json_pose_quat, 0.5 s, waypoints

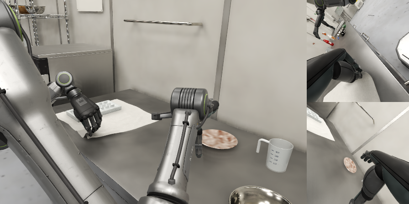R 598 -345 182, 42 0 -91, 77 53 36, 114, tips 18 -34 136, 25 145 134, 5 144 136, -15 145 131, -34 139 110. L 472 147 37, 24 -3 -97, -1 100 -3, 0, tips 18 -51 149, 25 -66 151, 5 -56 149, -15 -58 145, -33 -59 130. Camera 16 -733 530, 65 68 -34, 73 -68 2
{"right": {"position": [0.598, -0.345, 0.182], "rotation": [0.189, 0.471, 0.855, 0.105], "gripper": 0.114, "thumb": [0.018, -0.034, 0.136], "index": [0.025, 0.145, 0.134], "middle": [0.005, 0.144, 0.136], "ring": [-0.015, 0.145, 0.131], "little": [-0.034, 0.139, 0.110]}, "left": {"position": [0.472, 0.147, 0.037], "rotation": [0.123, -0.005, 0.992, -0.015], "gripper": 0.000, "thumb": [0.018, -0.051, 0.149], "index": [0.025, -0.066, 0.151], "middle": [0.005, -0.056, 0.149], "ring": [-0.015, -0.058, 0.145], "little": [-0.033, -0.059, 0.130]}}

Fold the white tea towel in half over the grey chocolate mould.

{"right": {"position": [0.598, -0.345, 0.181], "thumb": [0.018, -0.034, 0.135], "ring": [-0.015, 0.146, 0.131], "little": [-0.035, 0.141, 0.108]}, "left": {"position": [0.467, 0.215, 0.099], "rotation": [0.133, -0.006, 0.991, -0.017], "thumb": [0.019, -0.068, 0.142], "index": [0.025, -0.053, 0.147], "middle": [0.005, -0.053, 0.147]}}
